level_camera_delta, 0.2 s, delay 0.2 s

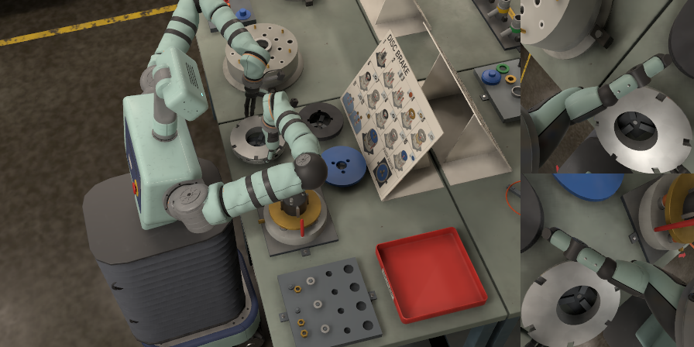R -101 1591 1297, -40 70 59, 13 68 -72, 81, tips 101 3 42, 18 98 100, 3 99 103. L -131 1590 1390, 1 70 -71, 32 -68 -66, 81, tips 101 -4 42, 18 -99 100, 3 -99 103. Base. Camera 2545, -6 80 59, 100 7 0

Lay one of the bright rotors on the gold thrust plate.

R496500512502500500490t500500501i501494502m501486502 L504499488498500499492t500500500i499514506m501515504 B500500500
